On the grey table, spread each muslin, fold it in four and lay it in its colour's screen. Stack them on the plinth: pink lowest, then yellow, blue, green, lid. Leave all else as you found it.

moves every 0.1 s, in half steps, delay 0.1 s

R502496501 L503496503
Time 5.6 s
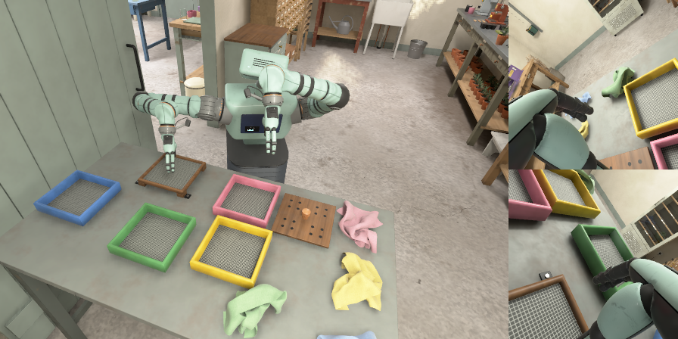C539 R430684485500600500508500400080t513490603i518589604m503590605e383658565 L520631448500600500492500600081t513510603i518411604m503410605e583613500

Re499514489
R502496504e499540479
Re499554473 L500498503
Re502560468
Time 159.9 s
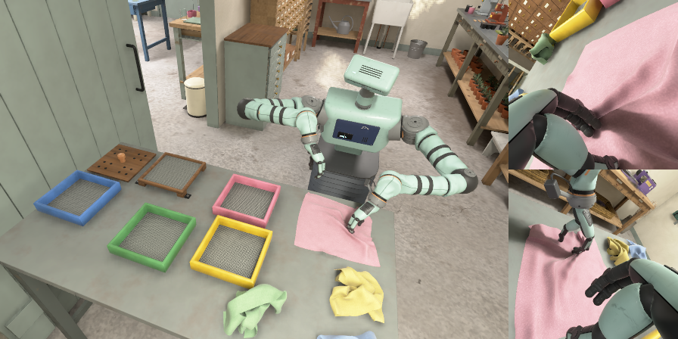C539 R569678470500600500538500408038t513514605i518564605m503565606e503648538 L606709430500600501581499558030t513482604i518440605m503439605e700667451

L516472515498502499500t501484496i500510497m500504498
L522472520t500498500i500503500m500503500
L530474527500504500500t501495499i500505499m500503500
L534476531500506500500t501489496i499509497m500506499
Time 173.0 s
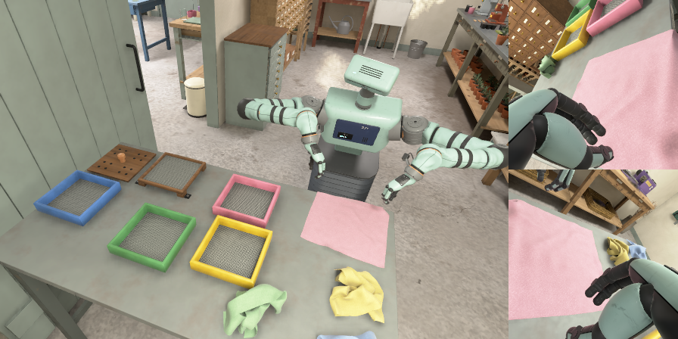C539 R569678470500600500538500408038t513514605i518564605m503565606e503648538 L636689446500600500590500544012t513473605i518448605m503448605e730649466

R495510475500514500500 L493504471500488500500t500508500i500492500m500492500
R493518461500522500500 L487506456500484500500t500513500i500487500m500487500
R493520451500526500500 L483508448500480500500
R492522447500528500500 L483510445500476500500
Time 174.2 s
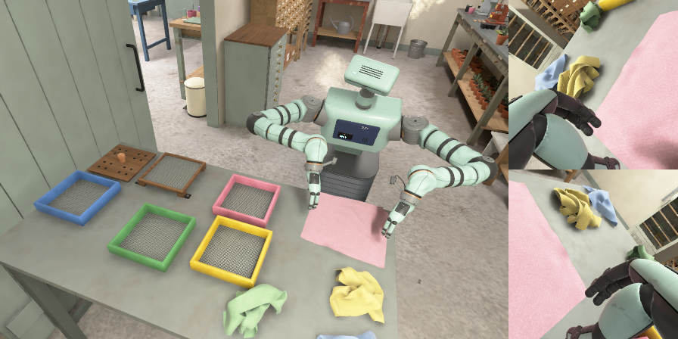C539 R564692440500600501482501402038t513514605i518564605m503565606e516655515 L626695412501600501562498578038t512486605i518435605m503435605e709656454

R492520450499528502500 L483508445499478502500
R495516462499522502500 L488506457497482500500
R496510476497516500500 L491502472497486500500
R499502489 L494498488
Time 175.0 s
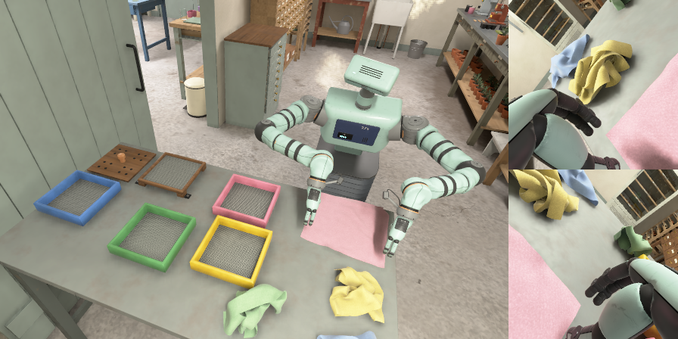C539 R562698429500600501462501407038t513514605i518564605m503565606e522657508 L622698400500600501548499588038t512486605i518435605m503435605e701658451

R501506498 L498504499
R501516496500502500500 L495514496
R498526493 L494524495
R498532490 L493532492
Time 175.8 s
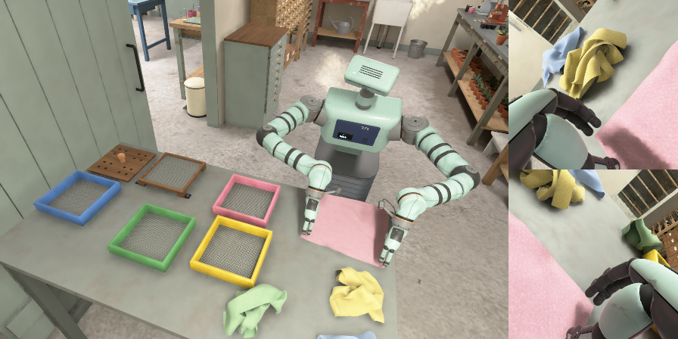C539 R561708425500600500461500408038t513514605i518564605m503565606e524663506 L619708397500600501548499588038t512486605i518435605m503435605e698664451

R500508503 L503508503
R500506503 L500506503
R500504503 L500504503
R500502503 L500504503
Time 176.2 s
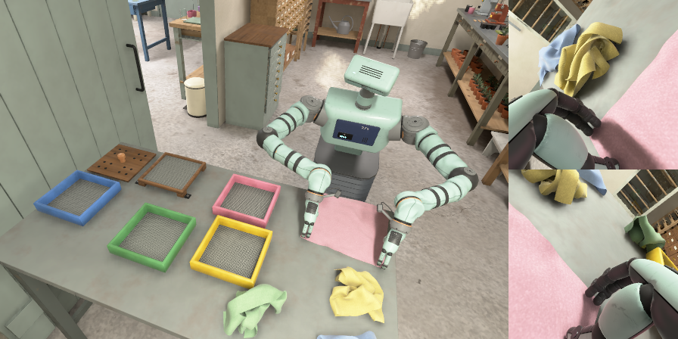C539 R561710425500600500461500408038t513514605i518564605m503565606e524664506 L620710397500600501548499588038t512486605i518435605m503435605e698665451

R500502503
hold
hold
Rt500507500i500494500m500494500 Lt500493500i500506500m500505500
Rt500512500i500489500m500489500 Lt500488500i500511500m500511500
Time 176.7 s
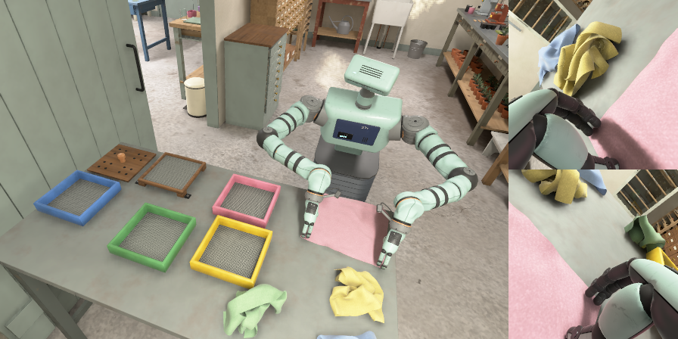C539 R561710425500600500461500408037t513514605i518564605m503565605e524664506 L620711397500600500548500588038t512486605i518435605m503435605e698665451

Rt500505500i500498500m500499500 Li500512500m500511500
Rt501512498i499494499m500497499 Lt501488497i499507498m500503499
Rt501518495i499490497m500495498 Lt502477492i499514495m500507497
Lt504470486i499518492m500509496
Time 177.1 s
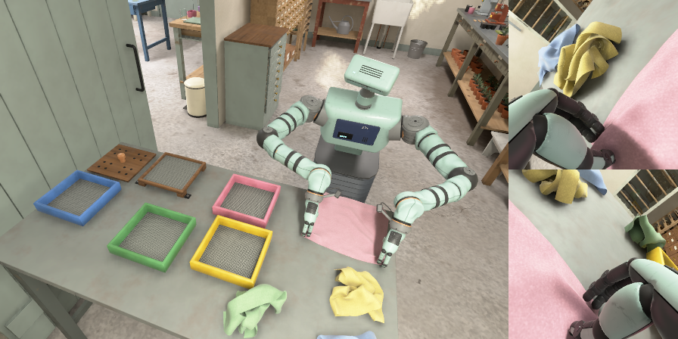C539 R561710425500600500461500408025t513521605i518558605m503560605e524665506 L620710397500600501548500588017t512475604i518446605m503445605e698666451

Lt503477489i500515494
Rt501506498i500496499m500497500 Lt502484492i500511496
Rt500504499i500496499m500497500 Lt502485493m501503500
Lt501488495i499510497
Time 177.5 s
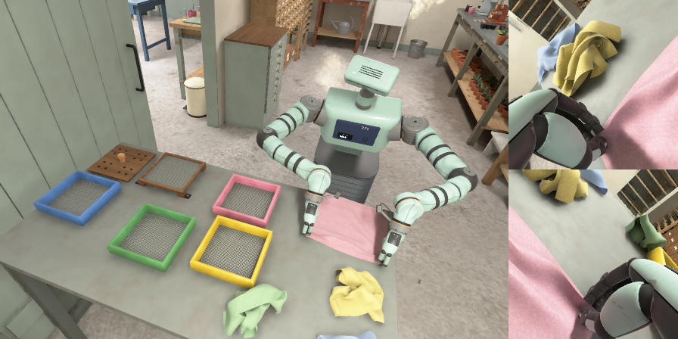C539 R561711425500600500461500408002t514536601i517549603m503553603e524665506 L619711397500600501548499588000t514463600i518452603m503452602e698666451

Rt500505498m500498500 Lt500492497i499507498m500501501
Rt500504499 Lt500496499i499505499m500500501
Rt500502500i500497500 Lt499499500i499503500m500499501
Rt500500501i500498500 Lt499501501i499502500
Rt500503499i500496499m500499500 Lt500497499i499504499
Rt500505498i500495499m500498500 Lt500494498i500505498m500502499
Lm500502500
hold
Rt500506498i500495498m500498500
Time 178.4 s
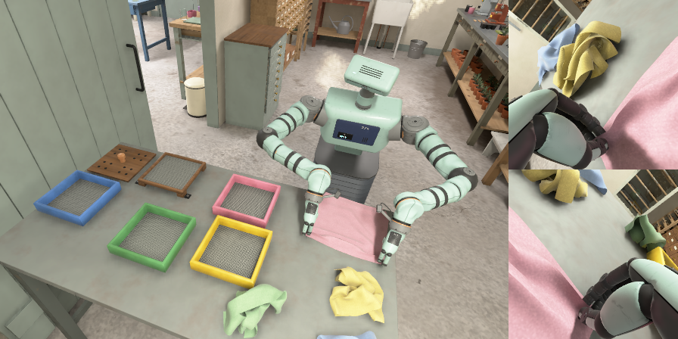C539 R561711425500600500461500408000t514536602i518548604m503549604e524665507 L619711397500600501548499588000t513464602i518452604m504453604e698666451

Lt501494498i499505499
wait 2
R497498497500498500500 L497498500t501493497i500506498
R491496492500496500500 L493496499498498499500m500502499
R486496489500494500500 L490494500498496499500
R483494486500492500500i499494499 L488494498500496500500
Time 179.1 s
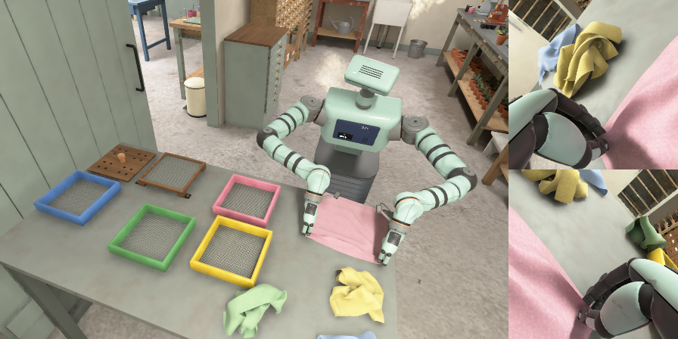C539 R560711424500600500462500407000t514536602i518548604m503549604e524665507 L619711396501600500547500588000t513464602i518453604m504453604e696665451

R481492485500492500500 L487492497500494500500
R481492485500492500500 L486490499500494500500
R481492485500492500500t501508497m500498499 L484492500500496500500
R481492485500494500500 L486492499498494499500e474494497
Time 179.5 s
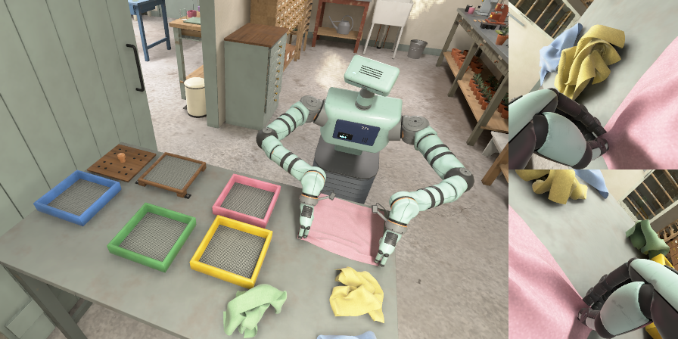C539 R556710420500600501468501405000t513535603i517547605m503549604e524665507 L615710395501600501544499590000t513464602i518453604m504453604e692665450

R481492485500494500500 L487492497497494500500
R482490488497492500500i500494497 L490490500499496502500
R491484498494494501500 L495484506496496502500
R501476508492498504500 L500474513492498504500
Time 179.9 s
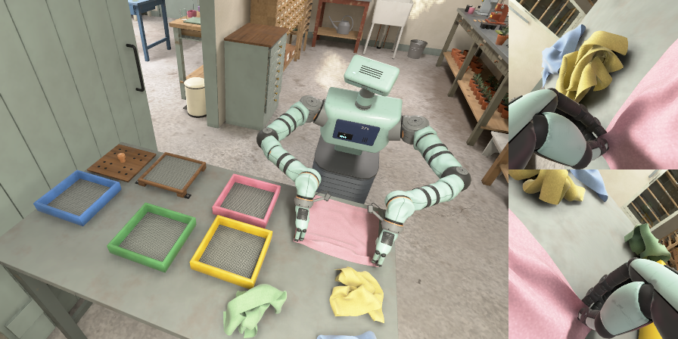C539 R552709416500600500473500404000t513536603i517547604m503548604e524665507 L613708395500600500540500592000t513464602i518453604m504453604e690663450

R504470514489500504500i500494498 L504468514490500502500
R506468515489500504500 L506468515490500502500
R505470517490500502500 L506470518489500504500
R505472519492500504500 L506472521489500504500
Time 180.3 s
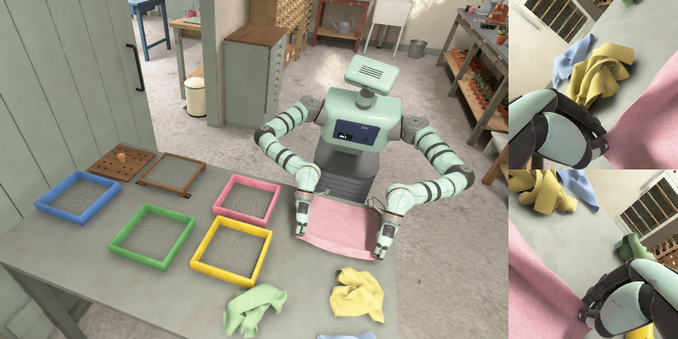C539 R553703419497600492474492404000t514536602i518548605m503549604e521663510 L613702397498600492540508591000t513464602i518453604m504453604e694661450

R508474525492500504500 L508474525492500504500
R510474529490500502500 L509476528493500502500
R510474529490500502500 L510476529493500502500
R510476529493500502500e488486511 L510474529492502504500
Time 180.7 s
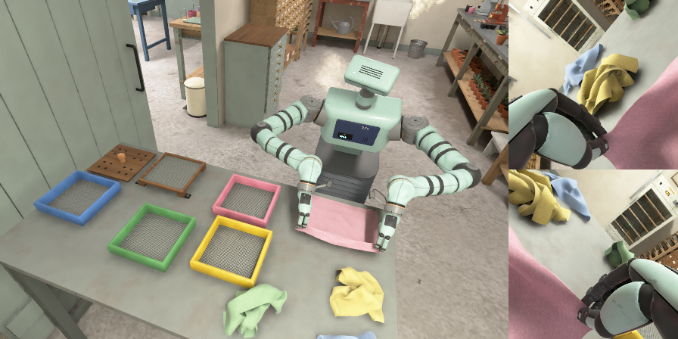C539 R554698423495599486474485405000t514536602i518547605m503549604e518661513 L615698401496599486539515591000t513464602i518453604m504453604e698660451

R510478529493500502500 L510478529490500502500
R510482532492500504500 L510482532490500502500
R511486534492500504500 L511484534492500504500
R512488536493500502500 L512488536493500502500
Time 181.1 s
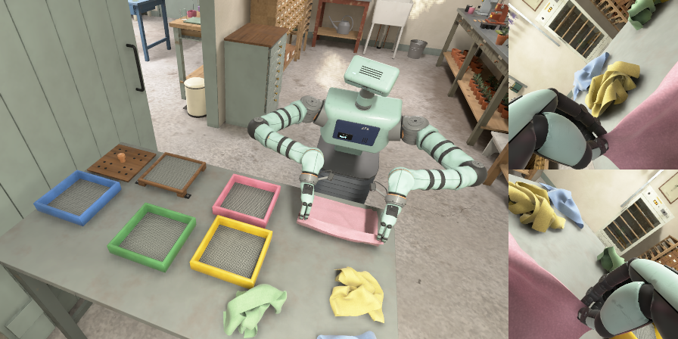C539 R556694429493598479475478406000t514536602i518548605m503549604e515659516 L617694407493597479539522589000t513464602i518453604m504453604e703658452

R511488534493500502500 L512492536493500502500
R511490534492500504500 L512492536493500502500e516494505
R512494536492500504500 L511494534493500502500
R514498534493500502500 L512496533493500502500
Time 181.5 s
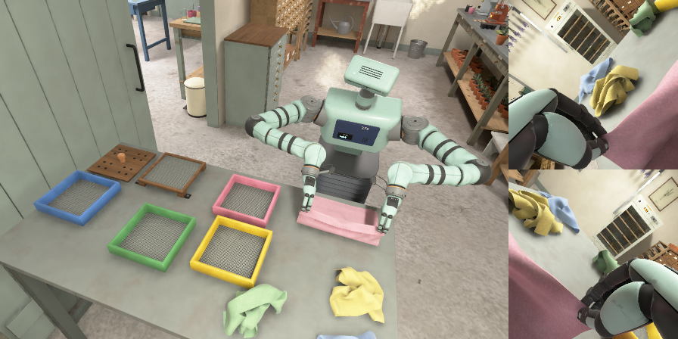C539 R559692437490596472475471408000t514536602i518548605m503549604e511658520 L620692415490596472538529588000t513464602i518453604m504453604e709657454

R511502534494500501500 L512502536493500502500
R512504536494500501500 L512504536493500502500
R514504534495500503500 L511504534494500501500
R512504533496500502500 L510504532496500502500
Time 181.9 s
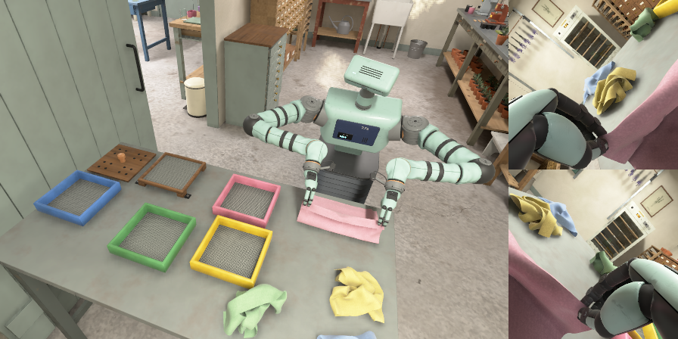C539 R561693444489594467476466409000t514536602i518548605m503549604e510659523 L622693423489594467538535586000t513464602i518453604m504453604e712658455

R509504528496500502500 L510504526
R506500518 L508502519497500500500t501493498
R504498511 L504500511
R502498504
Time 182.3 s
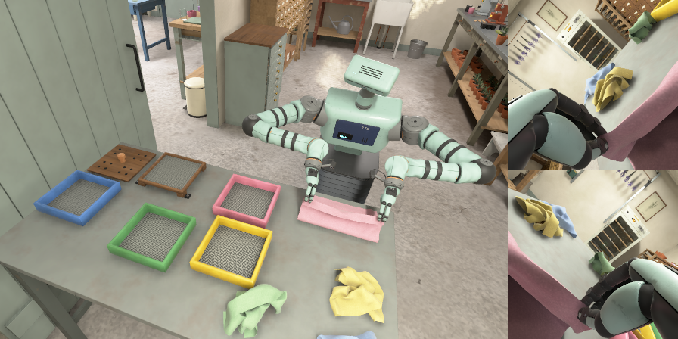C539 R563694449488593465476463410000t514536602i518548605m503549604e509660524 L624694427488593464538537585000t513464602i518453604m504453604e713659455

hold
Lt501492497
hold
Li499507497
hold
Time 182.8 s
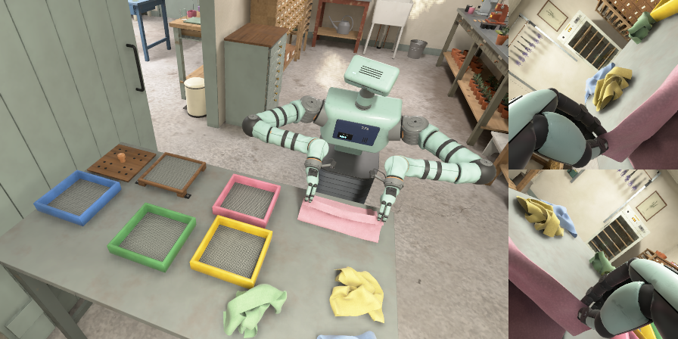C539 R563694449488593465476463410000t514536602i518548605m503548604e509660524 L624694427488593465538537585000t513463602i518452605m504453604e713659455

hold
hold
hold
hold
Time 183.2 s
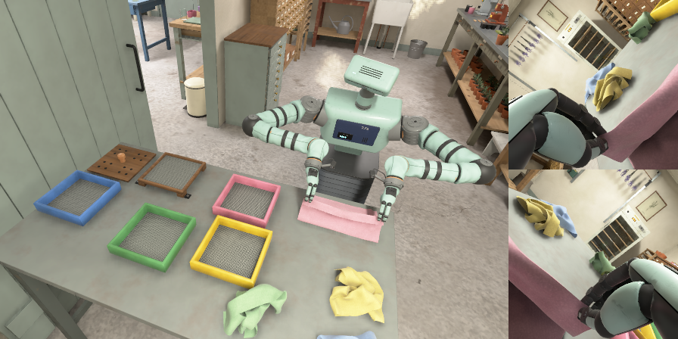C539 R563694449488593465476463410000t514536602i518548605m503548604e509660524 L624694427488593465538537585000t513463602i518452605m504453604e713659455

hold
hold
hold
hold
hold
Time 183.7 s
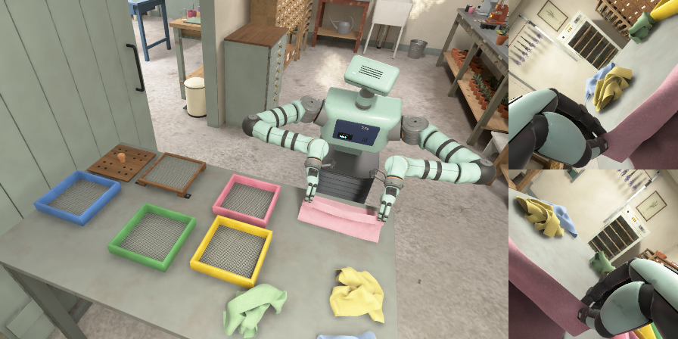C539 R563694449488593465476463410000t514536602i518548605m503548604e509660524 L624694427488593465538537585000t513463602i518452605m504453604e713659455

hold
hold
hold
hold
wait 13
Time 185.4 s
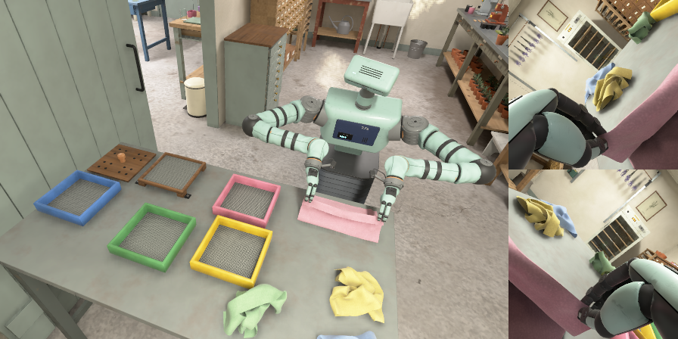C539 R563694449488593465476463410000t514536602i518548605m503548604e509660524 L624694427488593465538537585000t513463602i518452605m504453604e713659455

hold
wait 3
R501500508 L501500508
R503504515 L501504514
R505510519 L502508520
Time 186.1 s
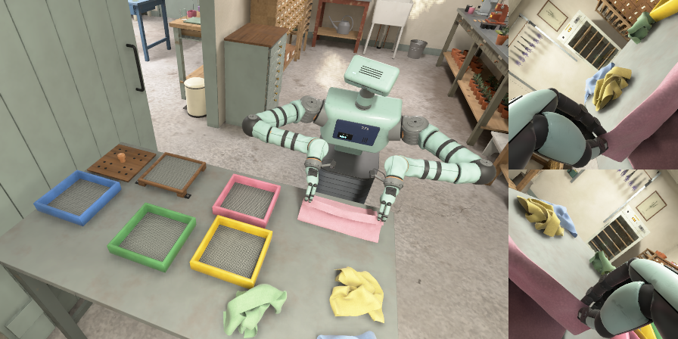C539 R563694450488593465476463410000t514536602i518548605m503548604e509661524 L624695429488593465538537585000t513463602i518452605m504453604e713659455

R507512523498502499500 L504510524
R505512525 L505512525
R505512525 L505512525
R506514521502500501500 L504512521502500501500
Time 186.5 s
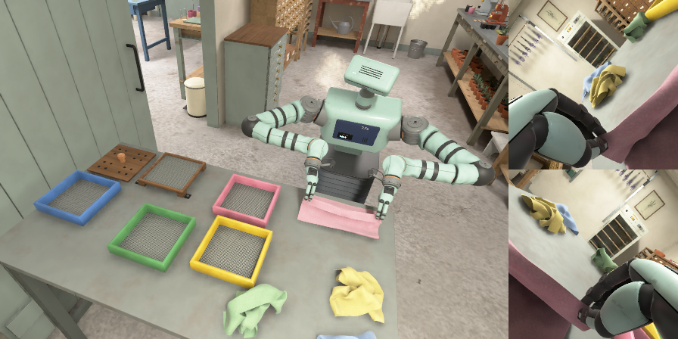C539 R564697454488593464475463411000t514536602i518548605m503548604e508662525 L625697433488593465538537585000t513463602i518452605m504453604e713661455

R506514518 L503512518503500500500
R506512515503500500500e500502500 L505514517
R504512514 L504514514503500500500
R504512514503500500500 L504512514
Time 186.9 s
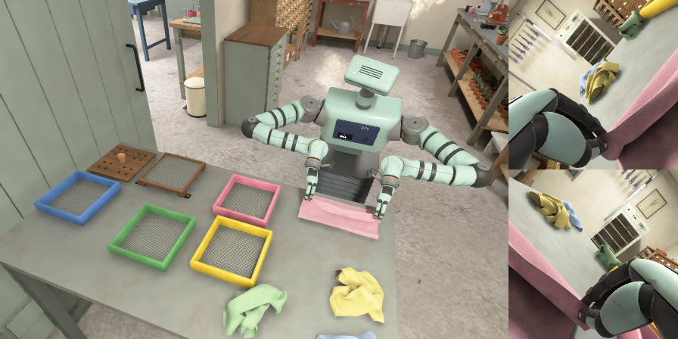C539 R565701458488593466475464410000t514536602i518548605m503548604e508664526 L626701437488593466538536585000t513463602i518452605m504453604e714663456

R504512514504500498500 L504512514504500498500
R504508511 L504508511
R504504508 L502504510e498498499
R503502505 L501502506
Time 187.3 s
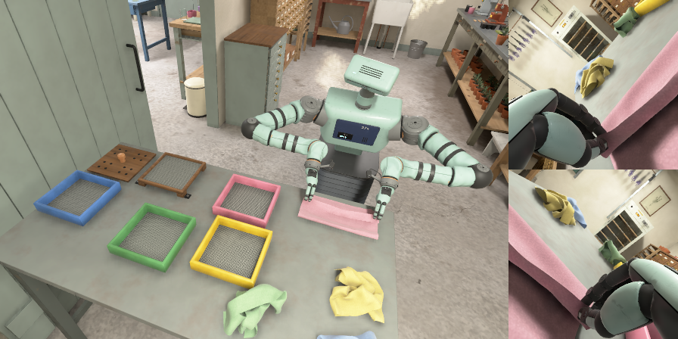C539 R566704460489594468475466409000t514536602i518548605m503548604e508665526 L627704439489594468538534586000t513463602i518452605m504453604e714664456

hold
hold
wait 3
L500494503
hold
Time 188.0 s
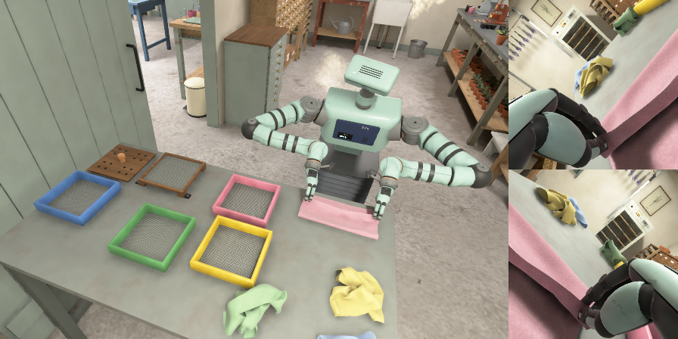C539 R566704460489594468475466409000t514536602i518548605m503548604e508666526 L627704439489594468538534586000t513463602i518452605m504453604e713664455

hold
R500496503
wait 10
R502496507t500505498i500496498m500499500 L503498505t501496498i499505498m500501500
R502496510t500494501i500504500m500506501 L505500509t500506501i500497500m500493501
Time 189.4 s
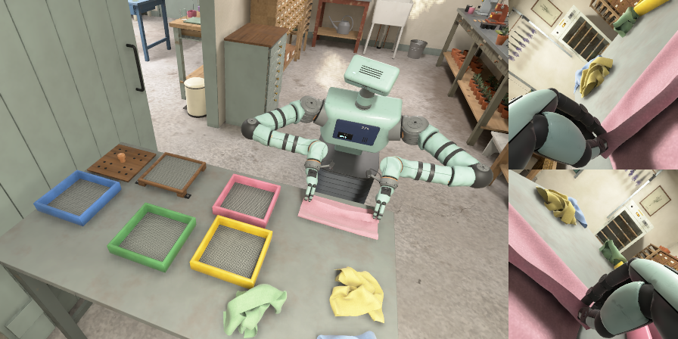C539 R566704461489594468475466409000t514536602i518548605m503549604e508666526 L627704439489594468538534586000t513463602i518452605m504453604e714664456

R502496507t499482502i500514501m500513501 Lt500518502i500487501m500486501
Rt499478502i500517501m500514501 Lt500522502i500484501
Rm500511501 Li500486501m500488501
L500496503
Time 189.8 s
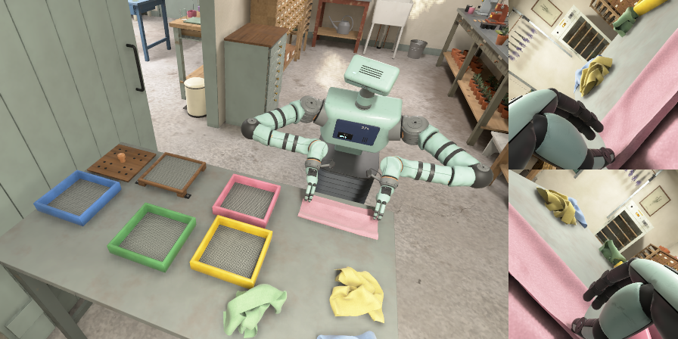C539 R566704461488594468475466409032t513518604i518563605m503562605e508666526 L627704440489594468538534586031t513482604i518438606m504439605e714664456

Ri500502500 Lm500496500
hold
hold
hold
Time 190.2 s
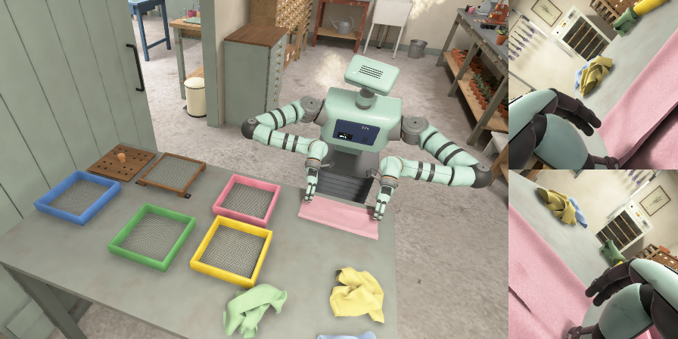C539 R566704461489594468475466409037t512514604i518565605m503564606e508666526 L627704440489594468538534586038t513486604i518435606m504436605e714664456

hold
R499488504506494499500 L503490503503504497500
R499480507511490499500 L505482504507508495500
R499472507514484499500 L505472507512514492500
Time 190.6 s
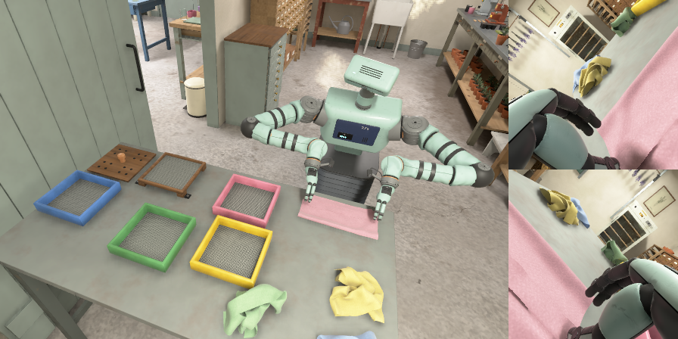C539 R566702462490595471479470407038t512514604i518565605m503564606e507663527 L628703440490595471541531586038t513486604i518435606m504435605e715662456

R498468509517480498500 L506466505516518490500
R495464509518480500500 L506462505516520490500
R497462510518478500500 L508462506515522491500
R498460512517474498500 L508462509513526490500
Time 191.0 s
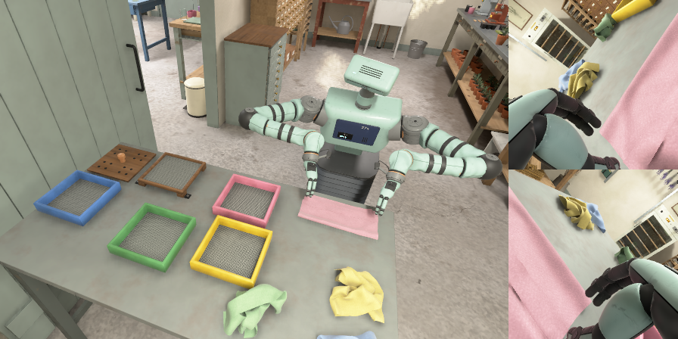C539 R566696464494598482491481402038t512514604i518565605m503564606e505657531 L629697441493598482554519582038t513486604i518435606m504435605e718655458

R501460511514470499500 L507460511512530492500
R500460513513468497500 L507460511512532494500
R500458513513468497500 L507460511512532494500
R500460513511470499500 L507458511511530493500
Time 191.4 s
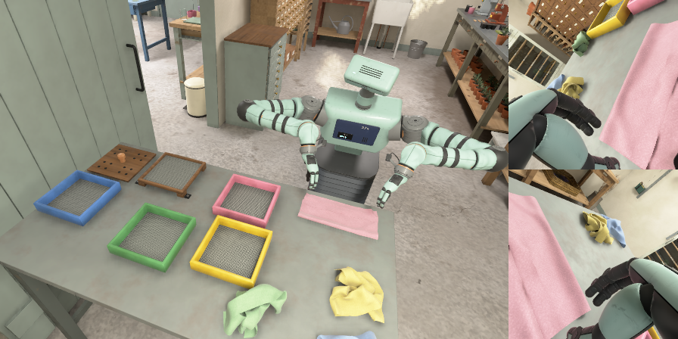C539 R566687467499600493517493402038t512514604i518565605m503564606e503649539 L631688444497600493574507567038t513486604i518435606m504435605e725648462

R501462511511470499500 L507460511509530495500
R502468510511476499500 L507470508508524496500
R502478507506484499500 L503478505505516497500
R501488506503492500500 L502486504503508497500
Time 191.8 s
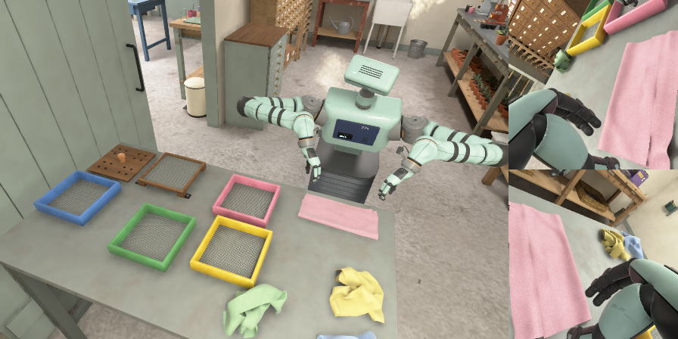C539 R566681469500600499533499406038t512514604i518565605m503564606e503646540 L632682446499600499585501553038t513486604i518435606m504435605e726645464

hold
R499496502
hold
R502498501t500498500i500501500m500502500 L500500500t500502500i500499500m500499500
R501506496500508500500 L498506496500492500500
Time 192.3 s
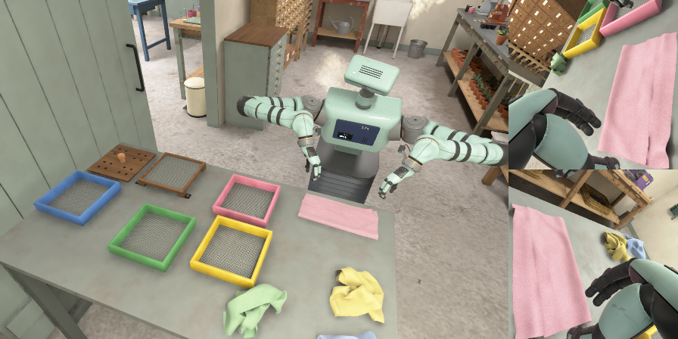C539 R566680469500600500535500406038t512514604i518565605m503564606e503646540 L632681446500600500586500551038t513486604i518435606m504435605e726645464

R497514487500516500500 L495514491500484500500
R495522481500524500500 L491522485500476500500m500499500
R496528476500530500500 L488528480500470500500
R496530473499532502500 L488530480500468500500
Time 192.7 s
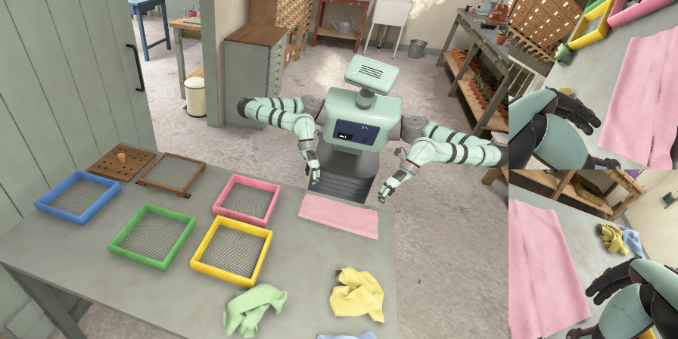C539 R565684466500600501525500403041t512512604i518566605m503566606e504647538 L631684443500600500579500561040t513487604i518435606m504434605e724646462

R496530473499532502500 L488532480500468500500
R495530475500532500500 L488530480500468500500
R495532475499532502500 L488530480500468500500
R496532473499534502500 L488530480498468499500
